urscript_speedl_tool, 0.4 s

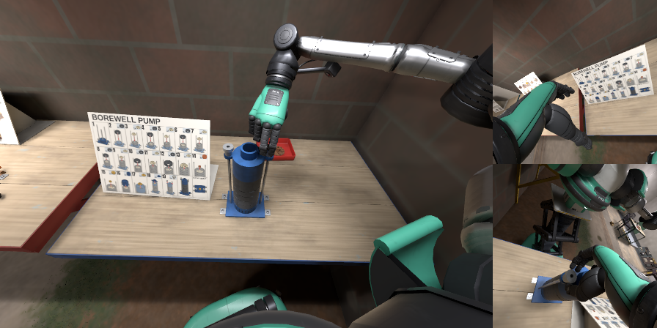R 72 270 326, 0 100 0, -34 0 -94, 31, tips 15 24 124, 24 69 125, 6 70 125, -10 40 66, -22 39 59. L -361 98 185, 0 100 0, 34 0 -94, 96, tips 15 12 123, 21 -106 124, 4 -106 125, -13 -107 122, -28 -104 102. Base. Head -20 40. Camera 1307, 3 72 69, 100 -4 0

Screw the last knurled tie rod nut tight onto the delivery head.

speedl(in_tool([0.002, -0.004, 0.003, 0.01, 0.00, -2.07]), a=5) # right
rq_move(174) # right
set_thumb([0.000, 0.000, 0.000]) # right
set_index([0.000, 0.000, 0.000]) # right
set_middle([0.000, 0.000, 0.000]) # right
set_ring([0.000, 0.000, 0.000]) # right
set_little([0.000, 0.000, 0.000]) # right
speedl(in_tool([0.000, 0.000, 0.000, 0.00, 0.00, 0.00]), a=5) # left
rq_move(0) # left
set_thumb([0.000, 0.000, 0.000]) # left
set_index([0.000, 0.000, 0.000]) # left
set_middle([0.000, 0.000, 0.000]) # left
set_ring([0.000, 0.000, 0.000]) # left
set_little([0.000, 0.000, 0.000]) # left
set_base([0.000, 0.000, 0.000])
set_head([0.00, 0.00])
